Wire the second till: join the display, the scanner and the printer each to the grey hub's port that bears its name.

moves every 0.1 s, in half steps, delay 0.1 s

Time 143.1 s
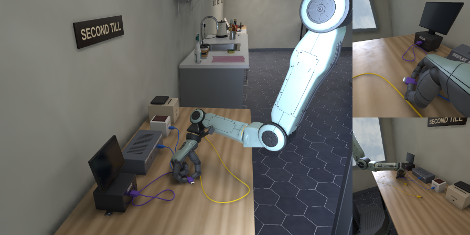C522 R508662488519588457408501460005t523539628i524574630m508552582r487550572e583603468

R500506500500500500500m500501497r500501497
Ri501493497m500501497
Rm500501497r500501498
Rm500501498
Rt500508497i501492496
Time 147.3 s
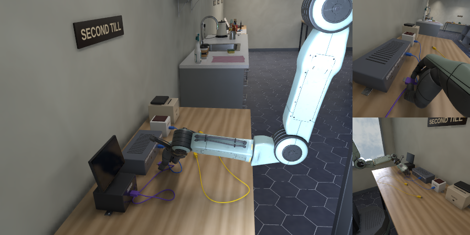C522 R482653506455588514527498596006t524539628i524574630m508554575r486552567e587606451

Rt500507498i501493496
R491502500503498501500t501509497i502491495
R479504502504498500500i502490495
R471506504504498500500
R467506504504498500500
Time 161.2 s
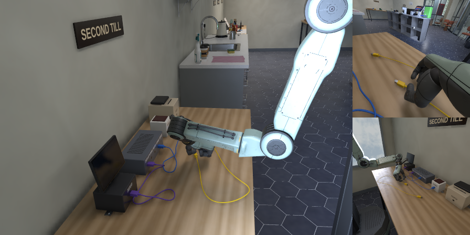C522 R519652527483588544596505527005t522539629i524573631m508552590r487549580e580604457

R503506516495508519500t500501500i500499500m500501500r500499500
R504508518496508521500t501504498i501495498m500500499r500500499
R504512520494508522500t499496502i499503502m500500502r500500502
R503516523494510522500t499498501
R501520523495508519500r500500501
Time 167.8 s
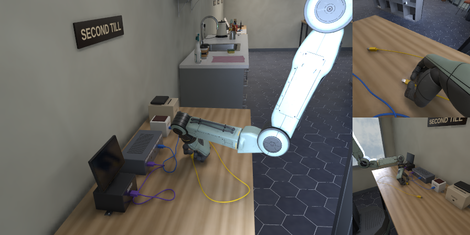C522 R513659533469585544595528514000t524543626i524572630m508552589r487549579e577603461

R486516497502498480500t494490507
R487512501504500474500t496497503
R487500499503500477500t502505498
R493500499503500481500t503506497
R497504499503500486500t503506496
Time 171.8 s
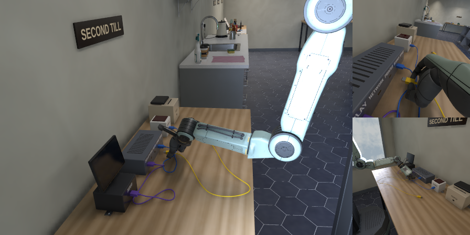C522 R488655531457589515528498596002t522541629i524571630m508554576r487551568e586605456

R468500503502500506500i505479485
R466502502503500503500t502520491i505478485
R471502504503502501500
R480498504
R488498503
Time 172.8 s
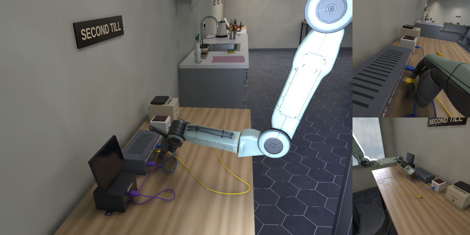C522 R478655532454587516529497596002t520541629i524571631m508554576r487551568e578603459

R494502502496502502500
R494500501496502502500
R492498501496504502500
R490498502
R490498502498502501500
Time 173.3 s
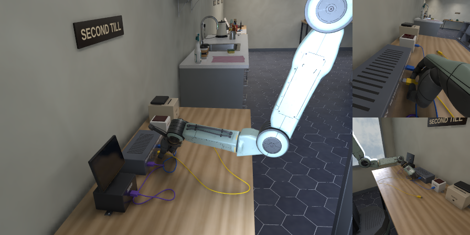C522 R478655533454587515532501595002t518541629i524571631m508554576r487551568e577603460

Rt506519492i505478484
hold
hold
R497498499
R504498498
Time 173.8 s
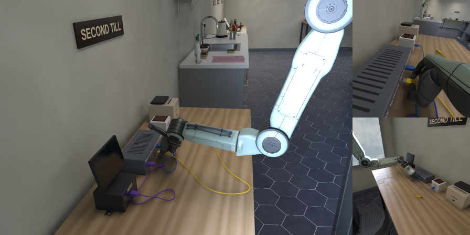C522 R478655532453587515532501595002t518541629i524570630m508554576r487551568e577603459

R508500499499502498500
R511500500499506498500
hold
hold
hold
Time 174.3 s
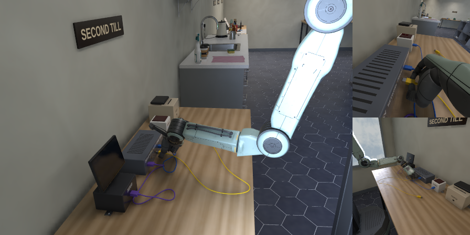C522 R480655532454588516535501594002t519541629i524570630m508554576r487551568e578603459

hold
R498496501
R494494501
R492496501
R494500501
R496502502
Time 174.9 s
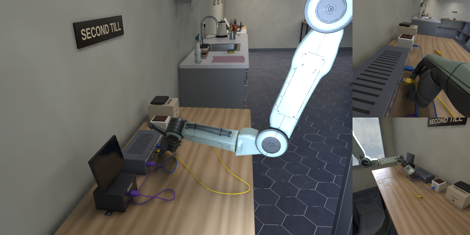C522 R478654533454588516535501594002t519541629i524570630m508554576r487551568e576603460

R496502502
R498502501
R498502501500502500500
R496502502
R494500502
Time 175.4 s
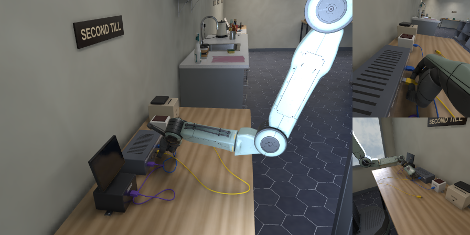C522 R478655533455588516535501594003t519541629i524570630m508554576r487551568e575603460

R494500501500502500500
R492500501t506520492i505478483
hold
hold
R494498501t506523490i505476481
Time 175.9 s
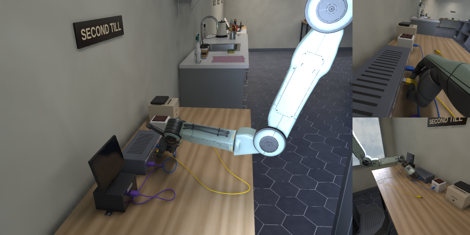C522 R477655533455588517536501593002t520541629i525570630m508554576r487551568e575602460

Rt507525488i506475479
R488498503i506474478
R484498503499502498500t507525487
R484498503498502496500
R481496502498502496500
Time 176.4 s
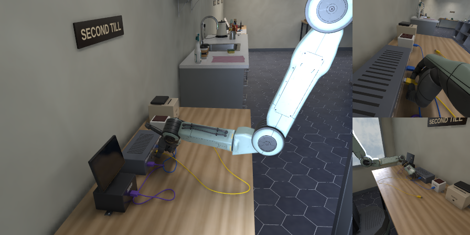C522 R477655533456588517537501593003t520541629i524570630m508554576r487551568e573602461

R479496502
R479496502499500498500
Rt506528482i505476484
hold
R482498504
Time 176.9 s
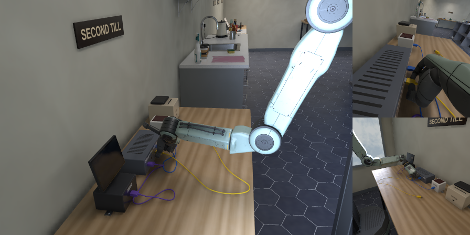C522 R476654533458589517538501592002t518542628i525571631m508554576r487551568e571601461

R486500502500500500500t508526484i505474482
hold
hold
R485498500
R481498502499500498500
R478498501
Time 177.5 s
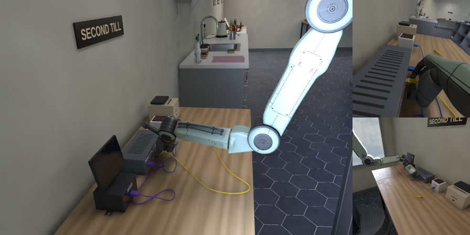C522 R475654533458589517539501592001t518543628i525571632m508554576r487551568e569601462

R477498501499500498500
hold
hold
R485498500
hold
hold
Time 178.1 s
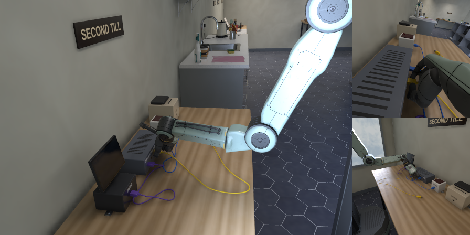C522 R474654533460590517540501592001t517543628i525572632m508554576r487551568e568600462

R487500499
R491500500
R496502500
R497504499t506520489i503479487
Rt502507497i501492496
Rt499500500i499500500
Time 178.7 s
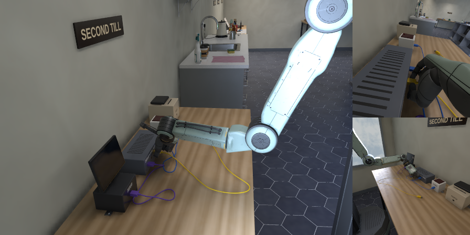C522 R475654533459590517540501592001t518543628i526571632m508554576r487551568e569600462

Rt499499500i499501500
Rt500498500
Ri500501500
Rt501496500i500503500
Rt502495500i499505499m500499504r500499503
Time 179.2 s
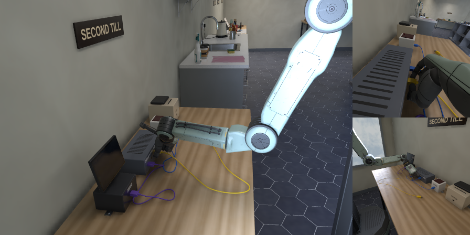C522 R474654533459590517540501592004t517540628i525574632m508554576r487551568e568600462

Rt503496501i499505499m500500507r500498507
Rt503498501i498504499m500500507r500497508
R503498501t503500501m500500507r500498508
R505482502498500501500t502500500m500499506
R509468500m500499505r500500503
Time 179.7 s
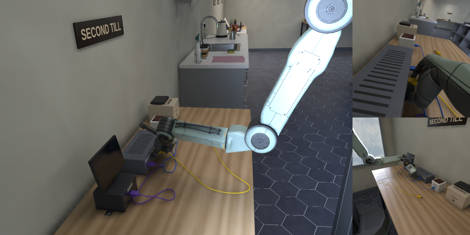C522 R474653533459590517540501592010t522537629i523578630m508553586r487548578e569600462

R520462496i500499501
R535464491i500498500m500500502r500500501
R552474488i500498500
R560484487
R554490488
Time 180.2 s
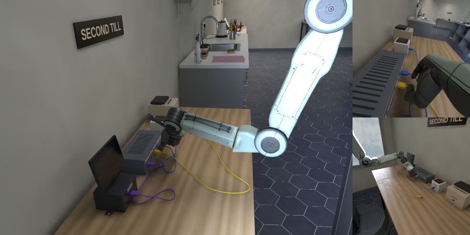C522 R485645531459590516539501592009t522537629i523577630m508552589r487548579e579604458

R542492491
R526496495
R514498498
R508500499
R502500499
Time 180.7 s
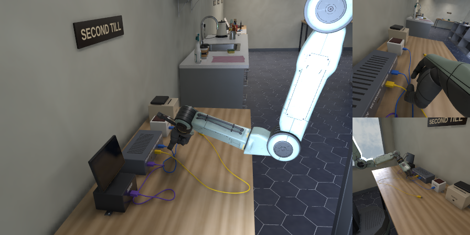C522 R492643529459590516539501592009t522537629i523577630m508552589r487548579e585605456

hold
hold
B500500497
B500500489
B500500477
R501500502 B500500466
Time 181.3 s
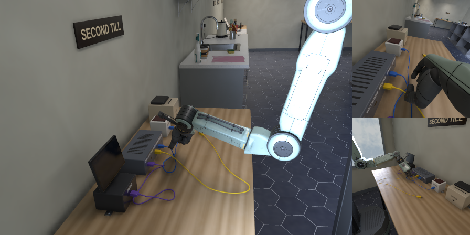C522 R495643533460590518543501590009t522537629i523577630m508552589r487548579e586605457

B500500457
R501500502 B500500449
B500500444
R503500501 B500500441
B500500442
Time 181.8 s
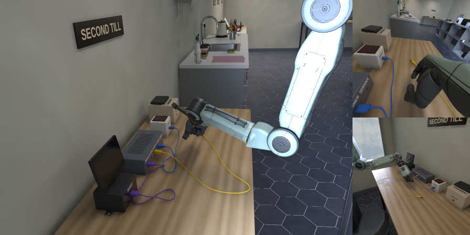C522 R516643557464590525560501580009t522537629i523577630m508552589r487548579e589605464

B500500444
B500500448
B500500454
B500500463
B500500474
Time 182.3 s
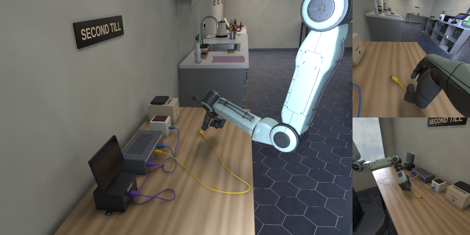C522 R540644575469590531574501568009t522537629i523577630m508552589r487548579e594605469

R497500500 B500500485
R496500499 B502500495
B512500500
B526500501
B538500500
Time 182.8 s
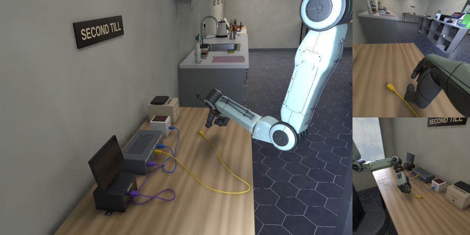C522 R539643580470590533575501566009t522537629i523577630m508552589r487548579e590605474

B545500500
B545500500
R501498498 B539500500
B529500499
B514500499
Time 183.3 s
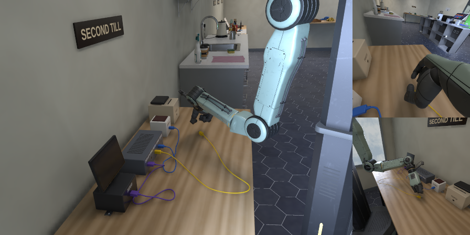C522 R522644596471590532576501565009t522537629i523577630m508552589r487548579e574605489

hold
hold
hold
hold
hold
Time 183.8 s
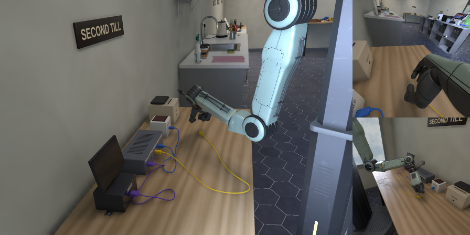C522 R522643596470590532576501565009t522537629i523577630m508552589r487548579e574605489

hold
hold
R511506484502506501500
R522516469502514501500
R529524457503518500500
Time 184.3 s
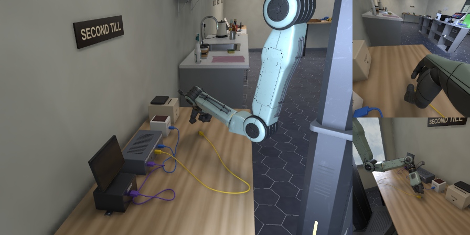C522 R525645593472589535579501561009t522537629i523577630m508552589r487548579e576606487

R533526449504520501500
R531522455504520501500
R523518464503516500500
R515514476500510500500
R509508487
